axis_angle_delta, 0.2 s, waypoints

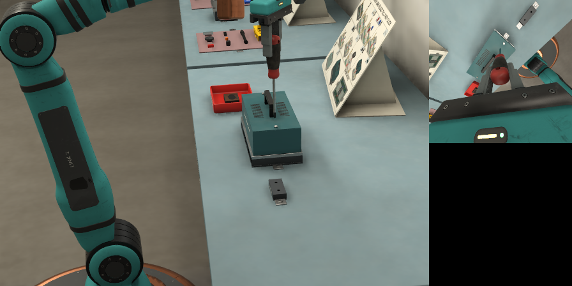R 465 -110 282, 0 0 -100, -85 -52 0, 31. Base. Camera -269 -1447 782, 36 83 -43, 91 -42 -5

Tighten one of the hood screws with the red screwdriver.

position: 0.0 -0.1 -0.3; rotation: 0.70 -0.48 -0.52 0.3; gripper: 2.2
base: 0.0 0.0 0.0
